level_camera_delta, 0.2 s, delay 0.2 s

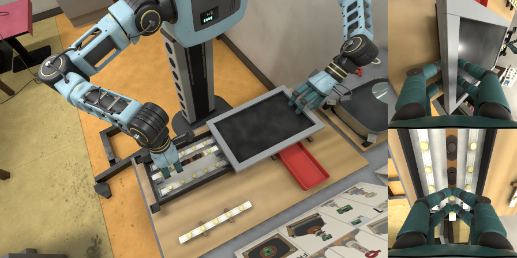R -128 571 229, 3 100 -5, 42 -6 -90, 0, tips 19 -8 130, 19 7 131, -19 7 131, -19 -8 131. L 285 581 426, -60 75 -28, -68 -66 -32, 13, tips 19 14 128, 19 -15 129, -19 -15 129, -19 13 128. Base. Camera 1423, -9 84 53, 99 10 0

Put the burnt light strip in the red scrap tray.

R561478446496500498501t500509496i500485492m500485492r500516493 L501501500501500497487t500495499i500519489m500519488r500492499 B500500500
